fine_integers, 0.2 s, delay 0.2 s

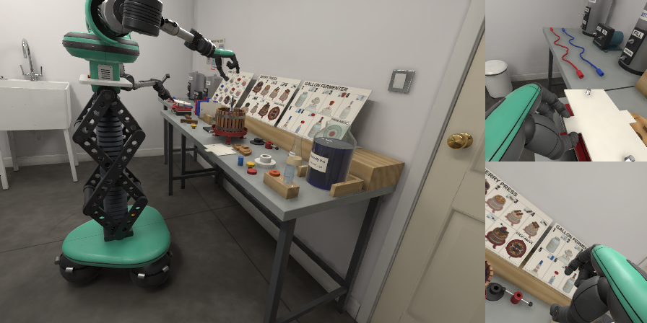R 466 -258 1147, 51 0 -86, 86 0 51, 32, tips 15 14 124, 15 79 125, 6 44 74, -10 40 66, -22 39 59. L 448 668 887, 69 1 -72, 1 -100 -1, 12, tips 15 -29 124, 16 -67 125, 6 -45 63, -10 -43 56, -22 -42 51. Base. Camera -87 -1326 1184, 49 80 -35, 87 -49 10
46621,-25765,114733,19246,19214,5287,3235,1485,1417,12391,1475,7915,12507,637,4391,7392,-983,4004,6568,-2176,3945,5921,44819,66831,88745,-29089,-46,-11622,1219,1548,-2920,12399,1576,-6746,12492,621,-4531,6285,-976,-4290,5614,-2175,-4152,5128,0,0,0

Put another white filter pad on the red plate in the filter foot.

46624,-25772,114728,19247,19215,5287,3229,1492,1361,12379,1525,7965,12505,638,4391,7402,-987,4018,6551,-2134,3943,5857,44748,66835,87252,-28799,-23,-12192,0,1805,-6017,11102,2048,-3542,11165,623,-4454,6250,-997,-4236,5572,-2138,-4152,5129,-1,-1,-2
